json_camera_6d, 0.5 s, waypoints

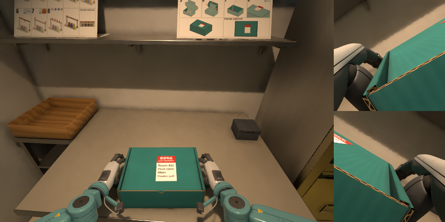R 139 250 640, -22 38 90, 7 -92 40, 95, tips 12 -9 123, 20 96 127, 4 107 126. L -177 252 643, 22 38 90, 7 91 -40, 95, tips 13 8 122, 21 -97 126, 4 -107 125. Base. Head 0 32. Camera 616, 0 -85 -52
{"right": {"position": [0.139, 0.250, 0.640], "rotation": [-0.974, -0.145, -0.175, 0.065, -0.915, 0.398], "gripper": 0.095, "thumb": [0.012, -0.009, 0.123], "index": [0.020, 0.096, 0.127], "middle": [0.004, 0.107, 0.126]}, "left": {"position": [-0.177, 0.252, 0.643], "rotation": [0.973, -0.149, -0.177, 0.067, 0.913, -0.403], "gripper": 0.095, "thumb": [0.013, 0.008, 0.122], "index": [0.021, -0.097, 0.126], "middle": [0.004, -0.107, 0.125]}, "base": [0.000, 0.000, 0.000], "head": [0.000, 0.551]}

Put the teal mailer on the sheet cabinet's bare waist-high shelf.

{"right": {"position": [0.130, 0.250, 0.637], "rotation": [-0.970, -0.143, -0.196, 0.054, -0.915, 0.401], "gripper": 0.093, "thumb": [0.019, -0.007, 0.122], "index": [0.026, 0.093, 0.127], "middle": [0.004, 0.107, 0.126]}, "left": {"position": [-0.168, 0.252, 0.641], "rotation": [0.970, -0.140, -0.200, 0.049, 0.914, -0.402], "gripper": 0.094, "thumb": [0.018, 0.008, 0.122], "index": [0.027, -0.096, 0.127], "middle": [0.004, -0.106, 0.125]}, "base": [-0.017, 0.001, -0.008], "head": [-0.003, 0.550]}
